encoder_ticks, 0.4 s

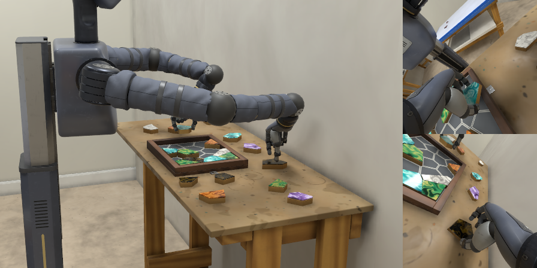R joints 80 24 -86 54 116 -67 -67, 640 -101 44, 0 0 -100, 3 100 0, 34, tips 15 14 124, 14 81 125, 6 44 74, -10 40 66, -21 39 59. L joints 83 41 -90 100 116 -104 -117, 402 182 76, 0 0 -100, 100 1 0, 31, tips 15 -15 124, 15 -77 125, 6 -44 64, -10 -43 57, -22 -41 52. Torso joints 695. Base. Camera -53 -1759 623, 25 93 -28, 97 -26 1
2955,2325,1072,2664,3373,1288,1285,34,15,14,124,14,81,125,6,44,74,-10,40,66,-21,39,59,2993,2510,1024,3185,3373,861,717,31,15,-15,124,15,-77,125,6,-44,64,-10,-43,57,-22,-41,52,695,0,0,2048

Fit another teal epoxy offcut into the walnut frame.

2958,2326,1071,2670,3370,1290,1291,34,15,13,124,14,80,125,6,44,73,-10,40,66,-21,39,59,3077,2406,880,3273,3355,886,571,16,15,-22,123,15,-70,124,6,-45,64,-10,-43,57,-21,-41,52,693,0,0,2048
